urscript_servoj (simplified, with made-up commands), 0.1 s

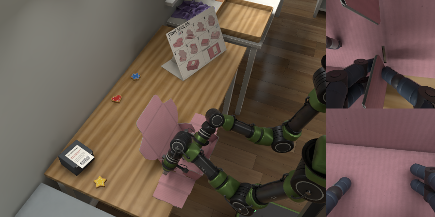R joints -18 8 107 34 -84 92, 573 -16 802, 48 4 -88, 17 -98 5, 80, tips 0 -49 145, 12 48 147, -12 48 146. L joints -11 20 99 -23 -107 -97, 598 122 823, 13 -34 -93, 23 92 -31, 0, tips 0 8 144, 12 -8 147, -12 -5 145. Torso joints 516. Base. Camera 291 892 2156, 27 -61 -75, -91 -41 0
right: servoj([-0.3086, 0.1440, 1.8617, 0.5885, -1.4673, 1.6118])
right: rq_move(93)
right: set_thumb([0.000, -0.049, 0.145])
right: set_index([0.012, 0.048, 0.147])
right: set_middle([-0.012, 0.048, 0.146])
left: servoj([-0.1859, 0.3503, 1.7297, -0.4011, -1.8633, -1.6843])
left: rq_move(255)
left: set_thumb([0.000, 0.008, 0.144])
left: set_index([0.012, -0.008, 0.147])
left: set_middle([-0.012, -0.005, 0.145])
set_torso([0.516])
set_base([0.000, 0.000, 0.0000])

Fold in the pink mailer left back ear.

right: servoj([-0.2958, 0.1367, 1.8347, 0.6168, -1.4481, 1.5911])
right: rq_move(123)
right: set_thumb([0.000, -0.046, 0.145])
right: set_middle([-0.012, 0.041, 0.148])
left: servoj([-0.2174, 0.2395, 1.8335, -0.4391, -1.7833, -1.5305])
left: set_thumb([0.000, -0.011, 0.134])
left: set_index([0.012, 0.011, 0.138])
left: set_middle([-0.012, 0.008, 0.138])
set_torso([0.515])
